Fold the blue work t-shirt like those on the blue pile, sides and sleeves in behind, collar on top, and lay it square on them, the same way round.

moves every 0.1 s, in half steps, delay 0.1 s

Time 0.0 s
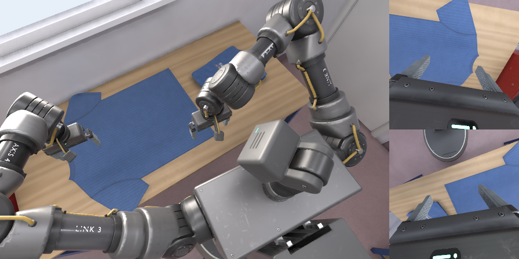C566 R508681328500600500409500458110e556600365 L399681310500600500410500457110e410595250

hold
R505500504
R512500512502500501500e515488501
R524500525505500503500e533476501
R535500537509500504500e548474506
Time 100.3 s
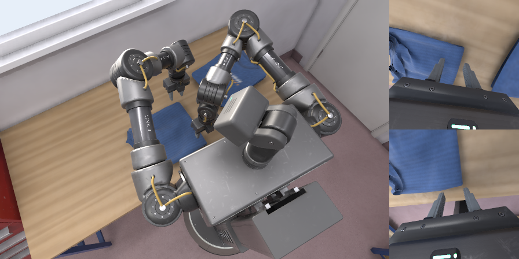C566 R502733345490599493584512553045e534642400 L472733395490599493584512553045e448634353

R491540496504502495500 L494540495504502495500
R495540497503502495500 L495540497504500495500
R496538498504502495500 L496540498505502494500
R496540498504500495500 L499538497505502494500
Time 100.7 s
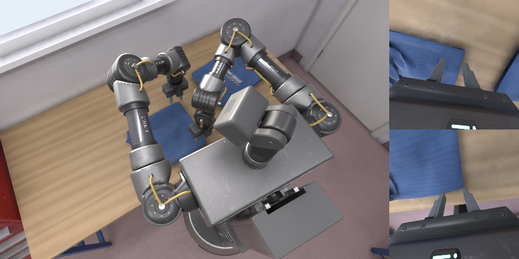C566 R501740345494600496585507552042e529648397 L471740394494600496585508552042e444639353

R497540496504500495500 L499538497
R499540497 L498540499502500496500
R500540500501502498500 L500540500
R502538501 L500540500
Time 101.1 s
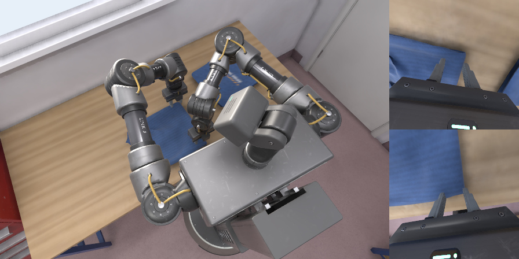C566 R500747344497600498585504552042e526653395 L470747394496600498586504552042e442644354

R500536500500500500500 L500536500
R500530500 L500530500
R498522499 L500522500
R500514500 L501514498
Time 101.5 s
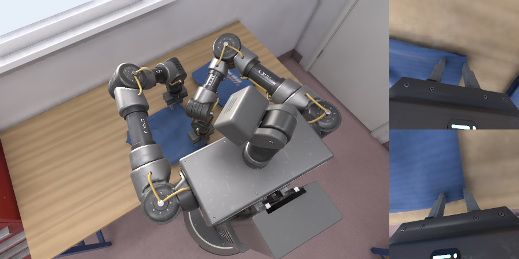C566 R500755344497600498586504552042e526660395 L470755394497600498586504552042e442650355

R500508500 L500506500
L500502500
hold
hold
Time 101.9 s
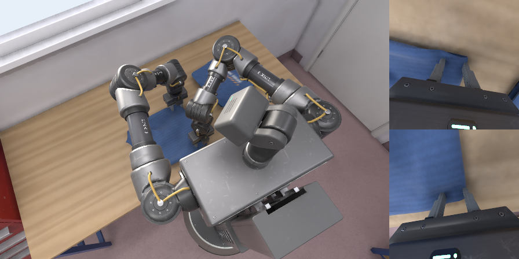C566 R500756344497600498586504552042e526661395 L470756394497600498586504552042e442650355

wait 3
L500502500
L500506500
R500504500
L500506500
L500506500
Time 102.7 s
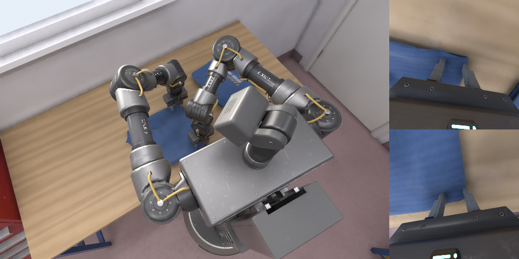C566 R500756344497600498586504552041e526661395 L470756394497600498586504552041e442651355

hold
L500506500
L500508500
R500504500
hold
L500508500
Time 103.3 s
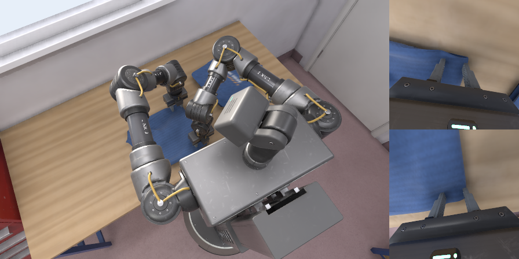C566 R500757344497600498586504552041e526661395 L470757394497600498586504552041e442651355

hold
hold
L500508500
R502504501 L500510500
hold
L500508500
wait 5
R500504500 L500510500
hold
hold
hold
R499506502500500500496 L500510500500500500496
hold
R500504500
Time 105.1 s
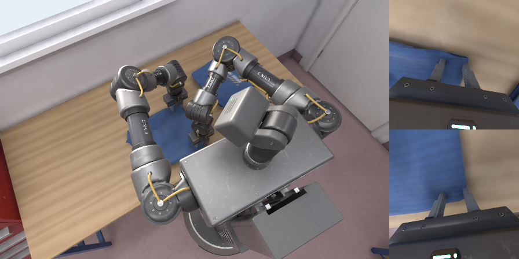C566 R500757344497600499586504552038e526662395 L470757394497600499586504552041e442651355

hold
hold
hold
R500506500498500499496 L498510499498500499496
hold
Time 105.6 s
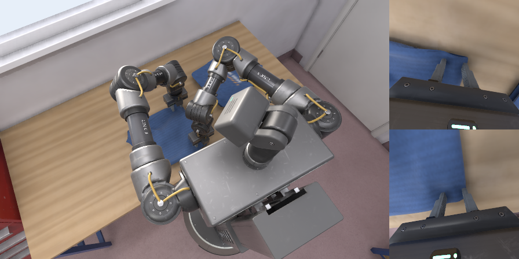C566 R500757344497600499586504552038e526662395 L470757394497600499586503552035e442651355

R500504500
hold
hold
hold
R498504499500500500496 L496510498500500500496
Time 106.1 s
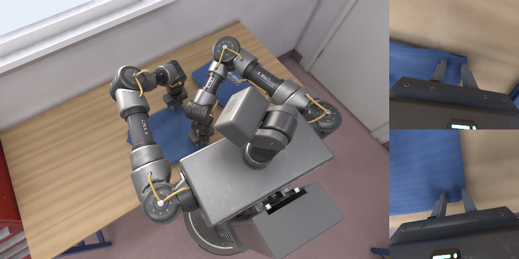C566 R500757344497600498586504551034e526662395 L470757394497600498586503551035e442651355

hold
hold
R497506501
R497506501500500500496 L499510497497500501495
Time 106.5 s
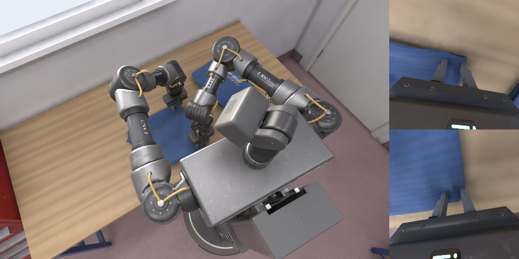C566 R500757344497600499586503552031e525662395 L470757394497600499586503551032e442651354

R498504499 L497510496
hold
hold
R498504499498500499496 L496510498500500500496
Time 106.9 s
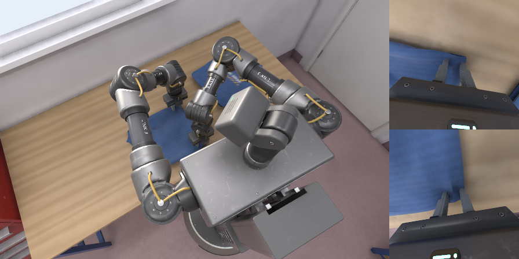C566 R500757344497600499586503552027e525662394 L470757394497600498586503551028e442651355

hold
R496506498
hold
R496504498500500500496 L497510496497500501495
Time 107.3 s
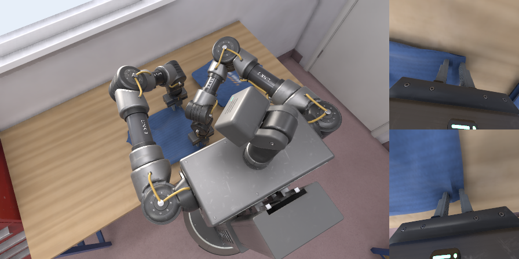C566 R500757344497600498586503552024e525662394 L470757394497600499586503551025e441651354

L495510496
hold
hold
R497506501499500502496 L496510498500500500495
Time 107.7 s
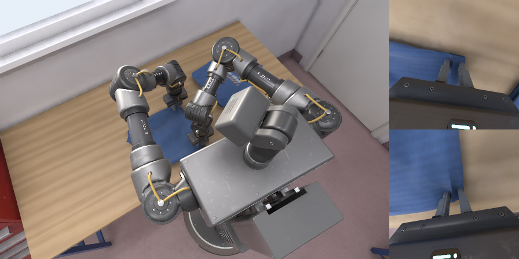C566 R500757344497600499586503552021e525662394 L470757394497600498586503551022e442651354

hold
R498504499 L495512497
R496504498498500499500
R496504500498500499495 L495510497497500501495
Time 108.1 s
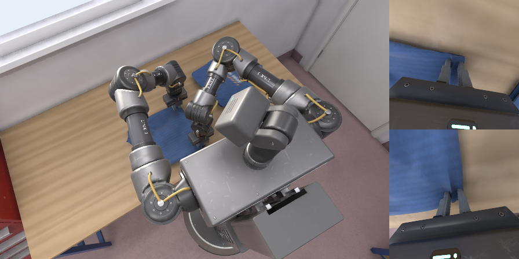C566 R500757344497600499586504552018e525662394 L470757394498600499586503551018e441651354

hold
hold
R498506499
R496506498500500500495 L495510496499500502495
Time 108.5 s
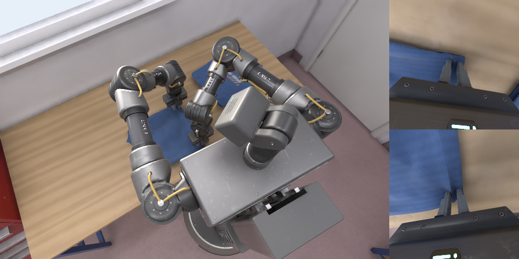C566 R500757344497600498586504552014e525662394 L470757394497600499586503551015e441651354

R496504498
hold
hold
R498504499500500500495 L496512498498500499494
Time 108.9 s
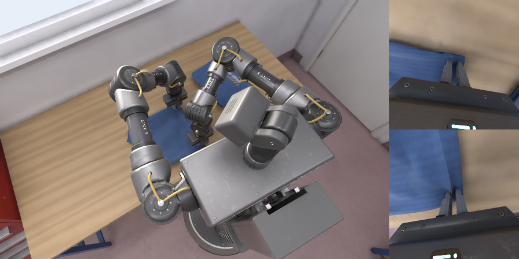C566 R500757344497600499586503552010e525662394 L470757394497600499586503551011e441651354

R496504498500500500495 L495512497498500499494
L497510496
R497506501
hold
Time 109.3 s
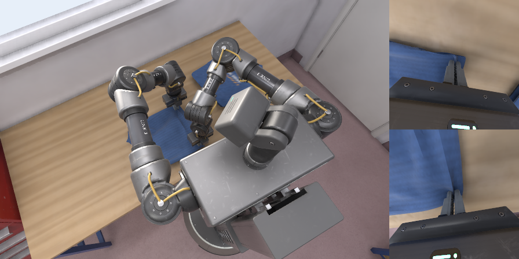C566 R499757344497600499585503552004e525662394 L469757394498600499586503551003e441651354

R497504501498500499490
R498504499
hold
hold
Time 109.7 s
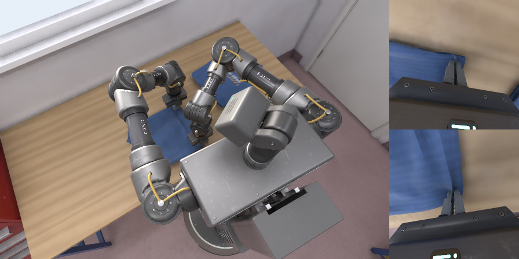C566 R499757344497600499585503552004e525662394 L470757394497600499586503551003e441651354

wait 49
L496508498
R497502501499502502500 L496506498
R498496499 L496502498
R498492499 L497498496499498502500
R496488498 L497492496
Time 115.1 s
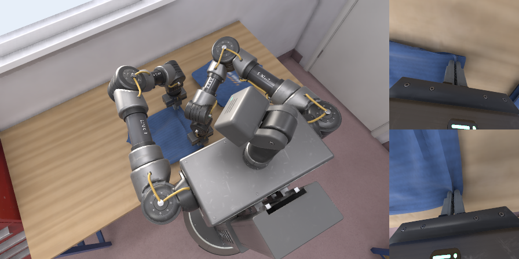C566 R499756344497600498586504551004e525661394 L469757393497600498586503551003e441651354

R496484498 L497486496499500502500
R496478498 L496478498
R499474497499500502500 L496474498
R497470496 L496470498499500502500
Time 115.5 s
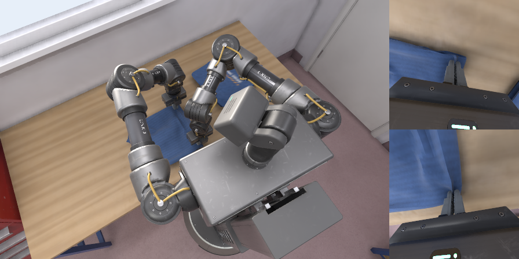C566 R499752343496600498586504551004e525658394 L469753393497600498586504551003e440648354

R498470499 L496468498
R496464498 L496464498
R496462498499500502500 L496462498497500501500
R495460497 L497460496
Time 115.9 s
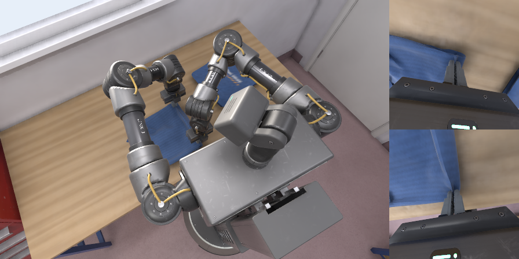C566 R498745343495600498586505551004e526652394 L468746392496600497586505551003e440643353

R496458498499500502500 L496456498498500504500
R497456496497500501500 L496456498
R497456496 L496454498
R495456497499500502500 L496456498497500501500
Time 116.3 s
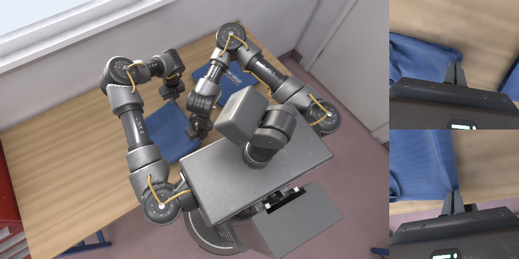C566 R497738343494600497586506551004e527647395 L467739392494600497586507551003e440638352

R496456498499500502500 L495454496
R496454498 L495456497
R497456496 L496454498
R497456496501500498500e504454491 L498456499e500464487
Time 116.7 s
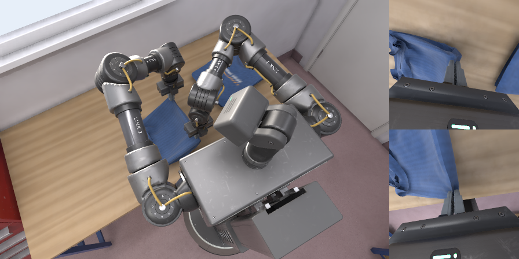C566 R496728342493600496586508551004e529639394 L466729392494600496586508551003e439631349

R497456496e505442485 L496454498501500498500e498464486
R496454498501500498500e511432483 L497456496
R497454496e512440484 L497454496
R497456496 L496456498
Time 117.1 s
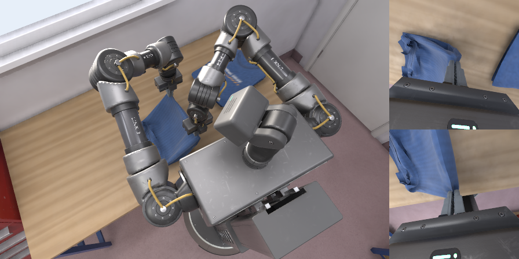C566 R496720342494600497586506551004e530630392 L466721391495600496586506551003e439626347

R498456499501500498500 L498456499501498498500
R496456498 L498456499
R496456498501500498500 L496456498501500498500
R497456496 L496454498
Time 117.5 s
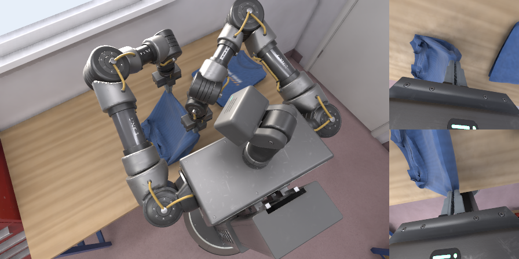C566 R495711341495600498586505551004e532620389 L465711391496600497585505552003e438619343

R498456499501500498500 L496456498
R498456499 L498456499501500498500
R496454498 L498456499
R497454496501500498500 L497454496
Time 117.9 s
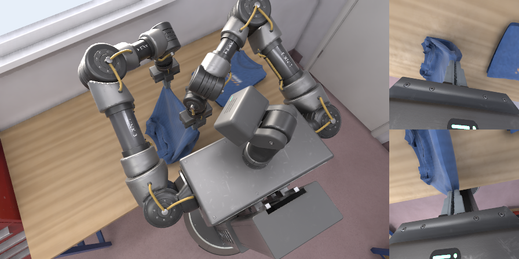C566 R495702341496600498586505551004e535614388 L465703391497600497586504552003e437614340

R497456496 L496454498
R499456497 L496454498
R498456499501500498500 L498456499501500498500
R496456498 L499456497
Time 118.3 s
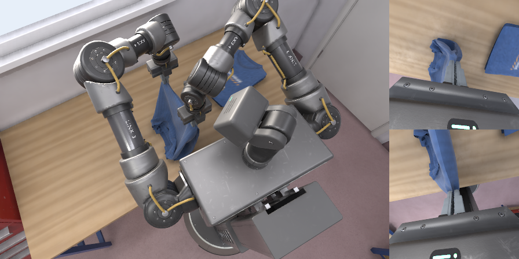C566 R494694341497600498586504551004e537610386 L464695390497600497586504552003e438610338

R496456498e515466483 L496456498
R497456496501500498500e520456477 L496456498
R499454497e526448470 L498454499503500499500
R499456497e522456473 L499456497
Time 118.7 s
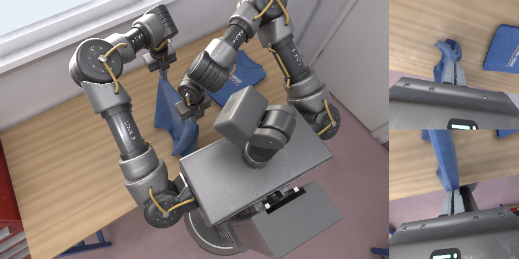C566 R494685340498600499586502551004e541600381 L463685390498600498586503552003e439604335

R496458498 L499458497
R496462498501500498500 L499462497
R498466499 L497466501501500498500e513478486
R498470499 L498470499e514476485
